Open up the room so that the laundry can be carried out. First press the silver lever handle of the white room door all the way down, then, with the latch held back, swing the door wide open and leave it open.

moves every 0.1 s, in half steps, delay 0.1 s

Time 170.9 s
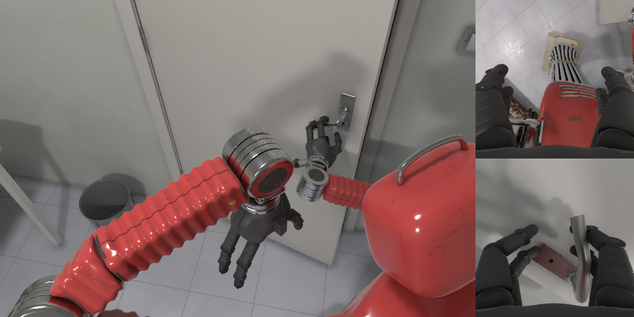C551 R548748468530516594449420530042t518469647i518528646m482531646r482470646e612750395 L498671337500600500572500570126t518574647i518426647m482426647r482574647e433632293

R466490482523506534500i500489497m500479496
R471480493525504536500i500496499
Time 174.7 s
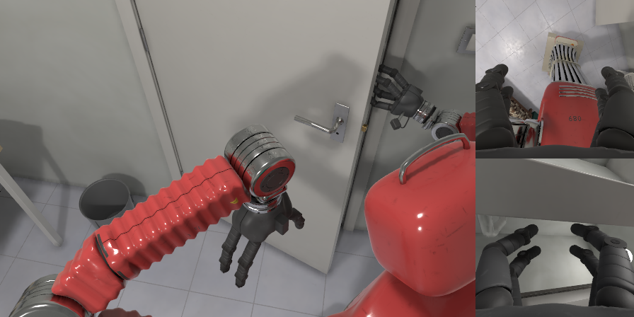C551 R574704474419478555508404473045t518469647i518530646m482531646r482470646e683683397 L499671337500600500572500570126t518574647i518426647m482426647r482574647e433632293

R447484445502482499500
R453492440502486499500i500502501
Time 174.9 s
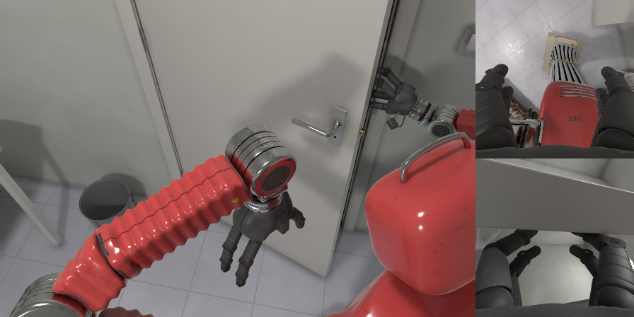C551 R568701470415478548510404473044t518469647i518530646m482531646r482470646e682688397 L499671337500600500572500570126t518574647i518426647m482426647r482574647e433632293

R455494439502486499500
R448494435502482499500
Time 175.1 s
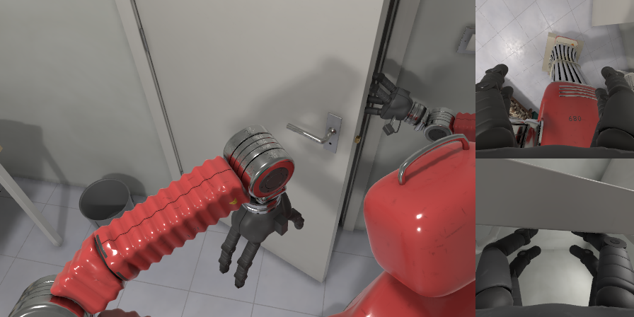C551 R563701463413478544510404473045t518469647i518530647m482531646r482470646e682690396 L498671337500600500572500570126t518574647i518426647m482426647r482574647e433632293

R439490430503480497500i500501500
R426490424505478497500
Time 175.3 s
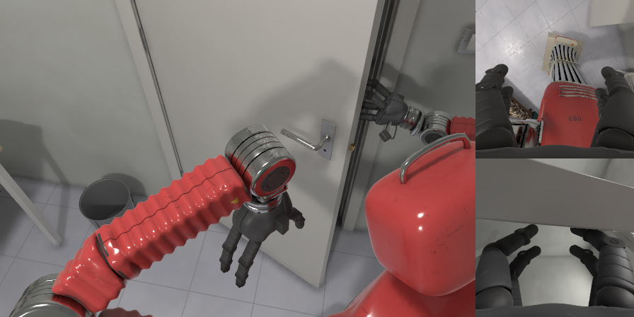C551 R558701457410478538512404473045t518469647i518530647m482531646r482470646e681694396 L499671337500600500572500570126t518574647i518426647m482426647r482574647e433632293

R417490419505476497500i500502500
R414490423503476497500
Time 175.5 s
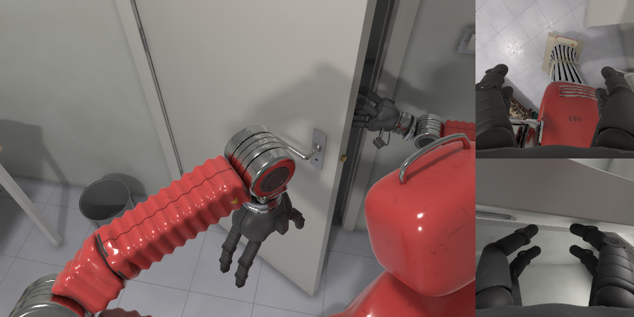C551 R549700449407478530513405472044t518469647i518530646m482531646r482470646e679699397 L499671337500600500572500570126t518574647i518426647m482426647r482574647e433632293

R413490426503476497500i500501500
R409490434503478497500
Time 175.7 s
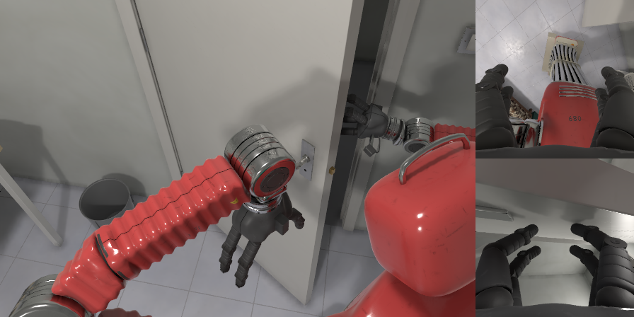C551 R540699441405479522514405472045t518469647i518531646m482531646r482470646e675706399 L499671337500600500572500570126t518574647i518426647m482426647r482574647e433632293

R405490434503478497500
R401492440503480497500
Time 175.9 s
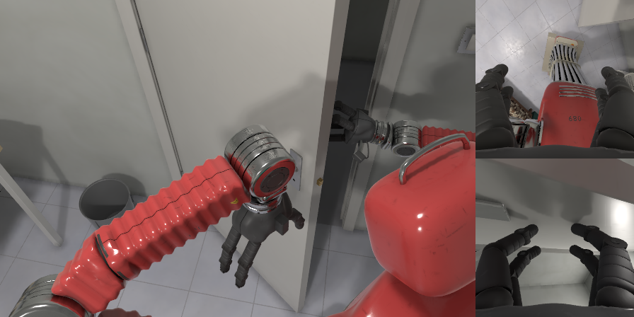C551 R530698434403480514516405472045t518469647i518531646m482531646r482470646e669711403 L499671337500600500572500570126t518574647i518426647m482426647r482574647e433632293

R401492446502482499500
R398492449501482498500
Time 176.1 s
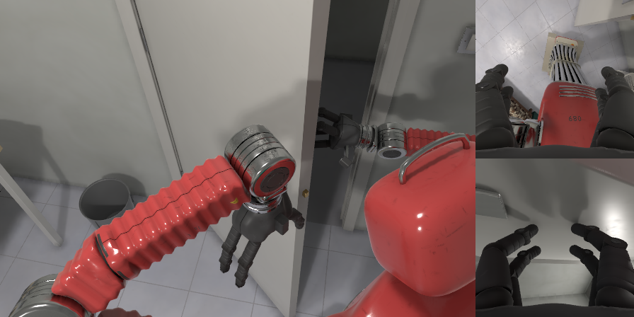C551 R520698428402480507517405472046t518469647i518531646m482531646r482470646e661715408 L499671337500600500572500570126t518574647i518426647m482426647r482574647e433632293

R397492455501484496500
R393492460501486496500
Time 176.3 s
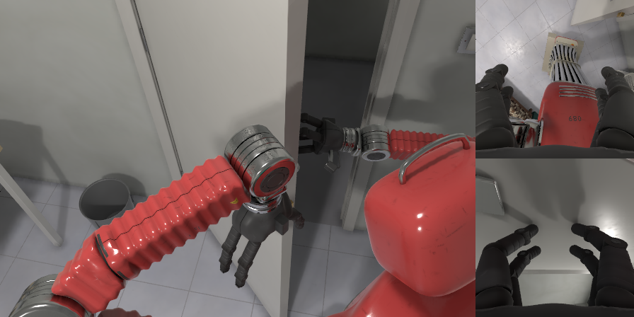C551 R510697423402481501518405473046t518470647i518531646m482531646r482470646e651718412 L499671337500600500572500570126t518574647i518426647m482426647r482574647e433632293

R388492463501486496500t500499500
R389494467501488496500
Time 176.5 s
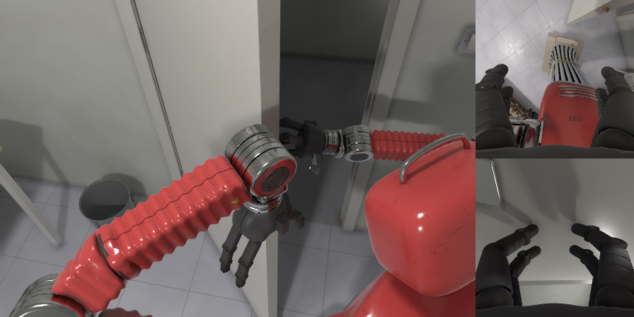C551 R498697419402482496519405474046t518470647i518531647m482531646r482470646e640720417 L499671337500600500572500570126t518574647i518426647m482426647r482574647e433632293

R390494470502490494500
R391494474500494494500
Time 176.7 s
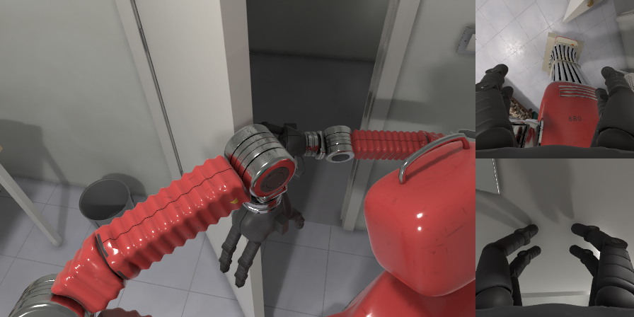C551 R486696415402483492518405474046t518469647i518531647m482531646r482470646e628719420 L499671337500600500572500570126t518574647i518426647m482426647r482574647e433632293

R388492475500496494500
R386492475500496494500
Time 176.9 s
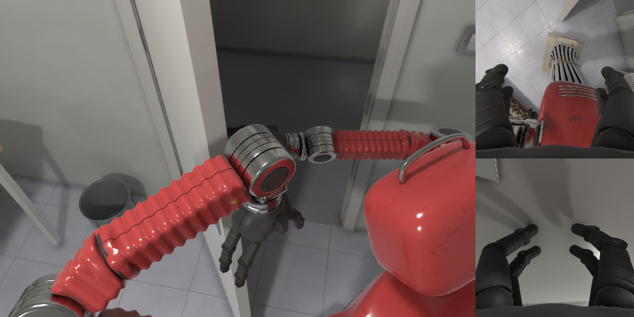C551 R475696413402485489517405474046t518469646i518531647m482531646r482470646e617719422 L499671337500600500572500570126t518574647i518426647m482426647r482574647e433632293

R386494477500498494500
R388494477498502491500e385500479
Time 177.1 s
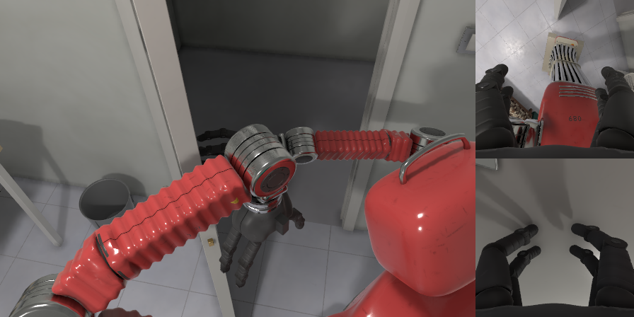C551 R463695410402488488515405474046t518469647i518531647m482531646r482470646e604718423 L499671337500600500572500570126t518574647i518426647m482426647r482574647e433632293

R388494477499504489500e384500468
R388494477499504489500e386494462
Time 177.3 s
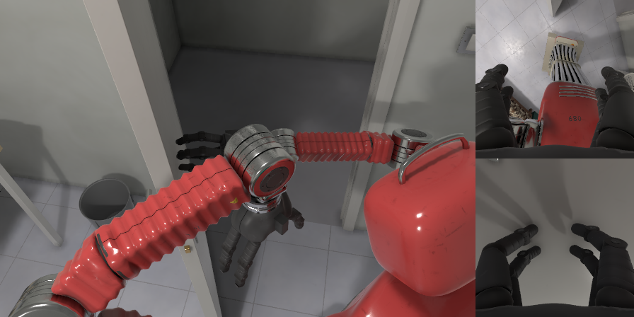C551 R451695408401491488512404475046t518469647i518531647m482531646r482470646e593717421 L499671337500600500572500570126t518574647i518426647m482426647r482574647e433632293

R389494480499506489500e391484459
R395496482499508489500e398482457
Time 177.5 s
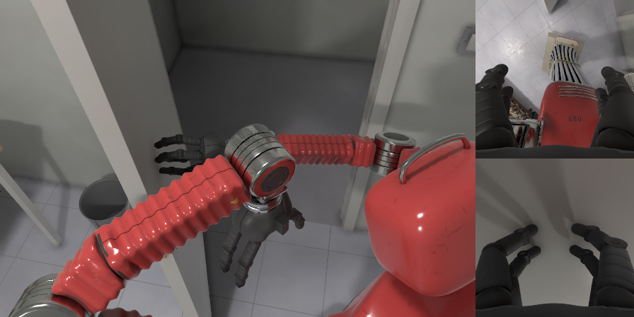C551 R440695406401494489508404475046t518469647i518531647m482531646r482470646e581716418 L499671337500600500572500570126t518574647i518426647m482426647r482574647e433632293

R401496483497508489500e401474454
R408496485497508489500e410470451
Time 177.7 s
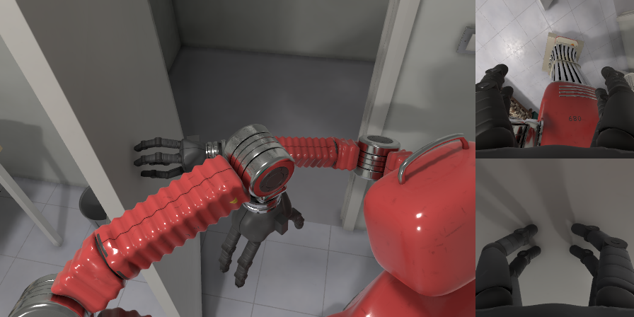C551 R429695405400498492504403475047t518469647i518531647m482531646r482470646e570713414 L498671337500600500572500570126t518574647i518426647m482426647r482574647e433632293

R414494487497508489500
R422496489499508489500
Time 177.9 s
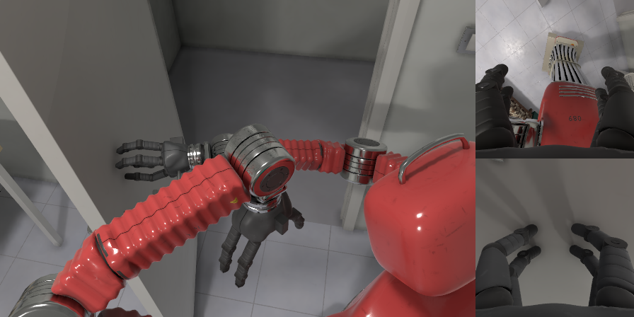C551 R419695403400502495499403476047t518469647i518531647m482531646r482470646e561710410 L499671337500600500572500570126t518574647i518426647m482426647r482574647e433632293

R429498492498508491500
R439496495498508493500
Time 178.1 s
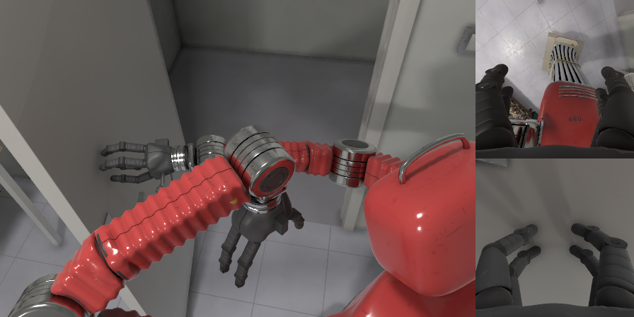C551 R411695402400506497495403477047t518469647i518531647m482531646r482470646e553705405 L498671337500600500572500570126t518574647i518426647m482426647r482574647e433632293

R453496497498506493500
R473496500
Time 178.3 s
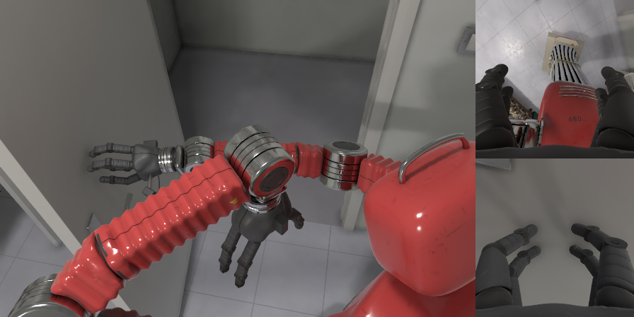C551 R405695402400508499492403478047t518469647i518531647m482531646r482470646e546700400 L498671337500600500572500570126t518574647i518426647m482426647r482574647e433632293

R491496502
hold
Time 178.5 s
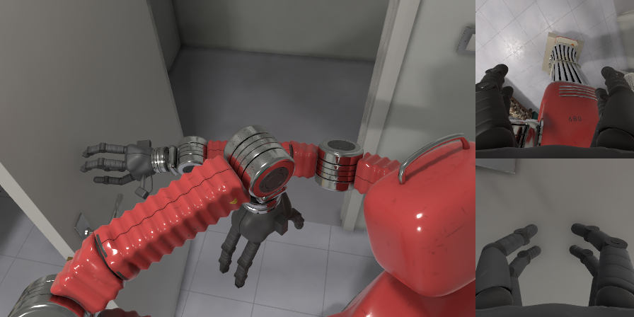C551 R402695402400510500491403478047t518469647i518531647m482531646r482470646e543696397 L498671337500600500572500570126t518574647i518426647m482426647r482574647e433632293

hold
hold
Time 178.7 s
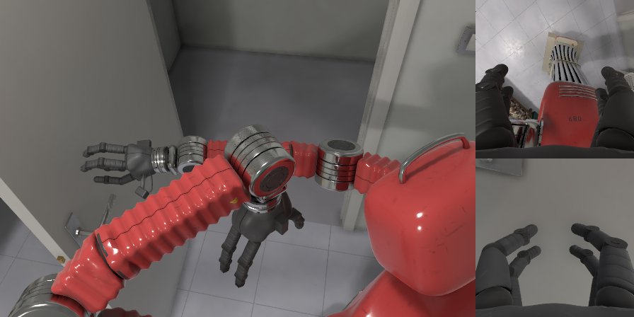C551 R402695402400509500491403479047t518469647i518531647m482531646r482470646e543696397 L499671337500600500572500570126t518574647i518426647m482426647r482574647e433632293

R522498496t500499500i500501500m500502500r500498500
R547496495t500495500i500505500m500505500r500494500
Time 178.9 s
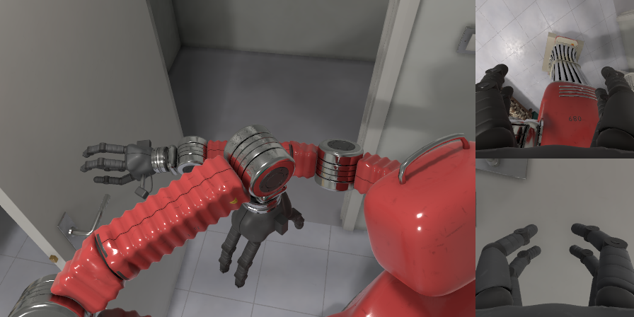C551 R403695402400509500491403478047t518469647i518531647m482531646r482470646e543696397 L498671337500600500572500570126t518574647i518426647m482426647r482574647e433632293

R576496495t500492500i500508500m500509500r500491500
R595492495t500491500i500510500m500510500r500490500
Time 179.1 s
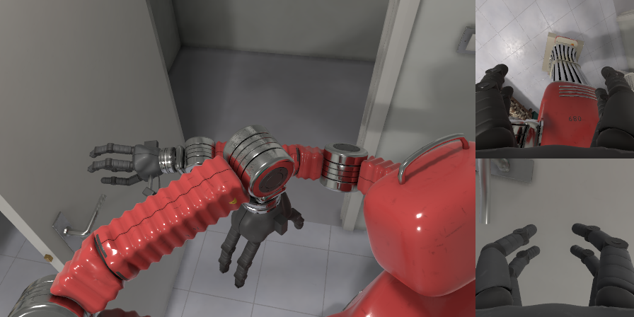C551 R409695402400510500491403478051t518466647i518533647m482533646r482467646e547702400 L498671337500600500572500570126t518574647i518426647m482426647r482574647e433632293

R604494493i500507500
R605494491
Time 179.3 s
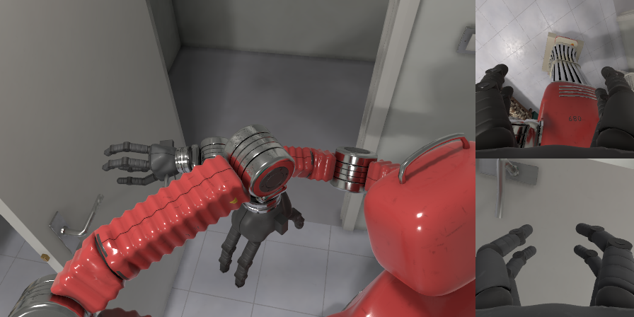C551 R419694401400510501491403478063t518460647i518539647m482539646r482461646e554710403 L498671337500600500572500570126t518574647i518426647m482426647r482574647e433632293

R584494491
R558496494t500499500
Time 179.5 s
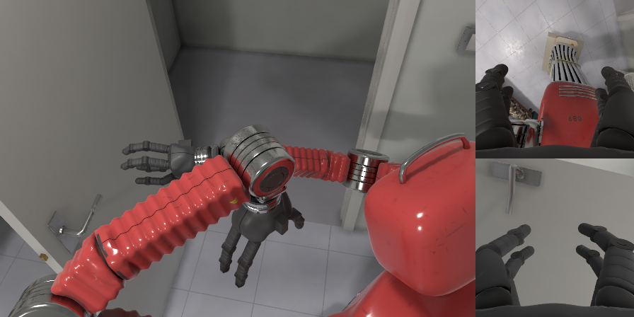C551 R429694400400509501491403478066t518459647i518541647m482541646r482459646e562716407 L499671337500600500572500570126t518574647i518426647m482426647r482574647e433632293

R529498494
hold
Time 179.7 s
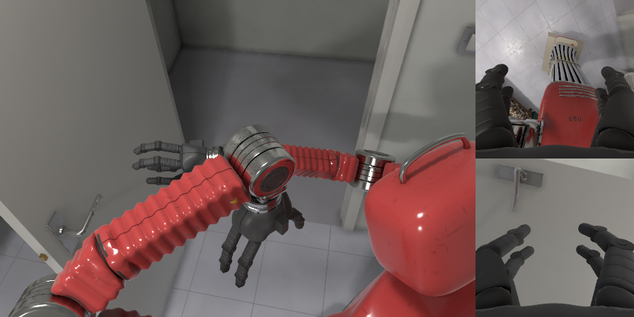C551 R434694400400509500491403478067t518458647i518542647m482542646r482458646e567719408 L499671337500600500572500570126t518574647i518426647m482426647r482574647e433632293

hold
hold
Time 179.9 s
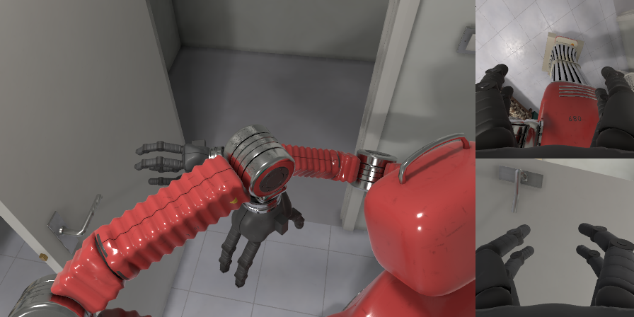C551 R435694400400509500491403479067t518458647i518542647m482542646r482458646e569720409 L498671337500600500572500570126t518574647i518426647m482426647r482574647e433632293

R501496498
hold
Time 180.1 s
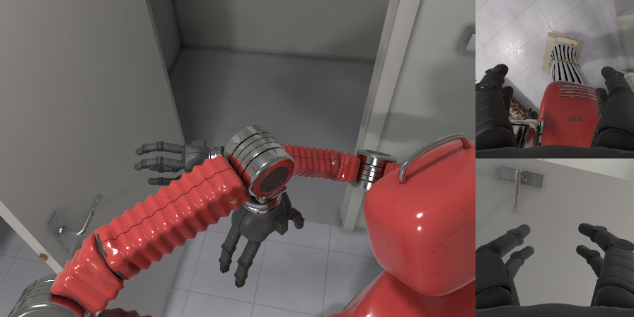C551 R435694400400509500491403478067t518458647i518542647m482542646r482458646e568720409 L498671337500600500572500570126t518574647i518426647m482426647r482574647e433632293

hold
hold
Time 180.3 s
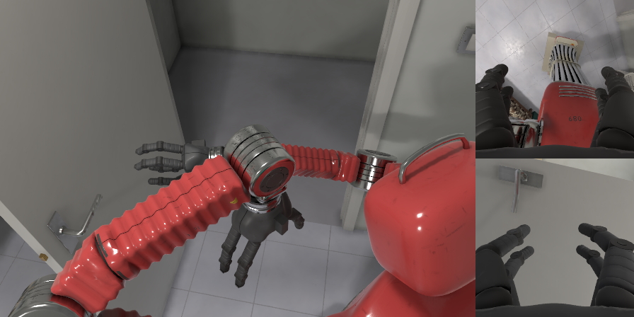C551 R435694400400509500491403478067t518458647i518542647m482542646r482458646e568720409 L498671337500600500572500570126t518574647i518426647m482426647r482574647e433632293

hold
hold
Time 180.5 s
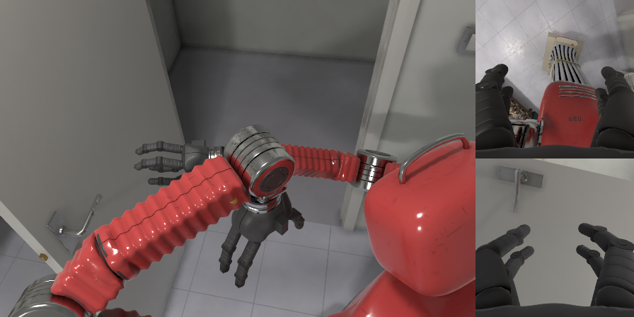C551 R435694400400509500491403478067t518458647i518542647m482542646r482458646e568720409 L498671337500600500572500570126t518574647i518426647m482426647r482574647e433632293

done
